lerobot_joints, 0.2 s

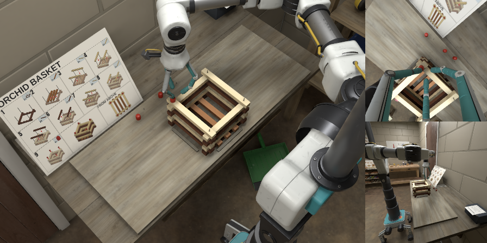R joints 87 38 -88 96 -92 89 -47, 503 -95 177, 0 2 -100, 26 -96 -2, 28, tips 0 -19 199, 18 10 200, -18 10 200. Torso joints 458. Base. Camera -75 430 1264, 38 -36 -85, -70 -71 -1
{"j1.pos": 86.9, "j2.pos": 38.4, "j3.pos": -88.3, "j4.pos": 96.2, "j5.pos": -92.1, "j6.pos": 89.3, "j7.pos": -47.5, "grip.pos": 16, "thumb_x.pos": 0.0, "thumb_y.pos": -19.3, "thumb_z.pos": 199.1, "index_x.pos": 17.9, "index_y.pos": 10.5, "index_z.pos": 199.7, "middle_x.pos": -17.8, "middle_y.pos": 10.4, "middle_z.pos": 199.8, "t1.pos": 458.4, "forward.pos": 0.0, "left.pos": 0.0, "turn_left.pos": 0.0}

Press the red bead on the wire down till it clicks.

{"j1.pos": 87.3, "j2.pos": 38.2, "j3.pos": -88.5, "j4.pos": 95.2, "j5.pos": -92.6, "j6.pos": 90.0, "j7.pos": -47.2, "grip.pos": 18, "thumb_x.pos": 0.0, "thumb_y.pos": -25.3, "thumb_z.pos": 202.1, "index_x.pos": 17.9, "index_y.pos": 10.6, "index_z.pos": 199.7, "middle_x.pos": -17.9, "middle_y.pos": 11.1, "middle_z.pos": 199.7, "t1.pos": 458.1, "forward.pos": 0.1, "left.pos": 0.1, "turn_left.pos": 0.0}
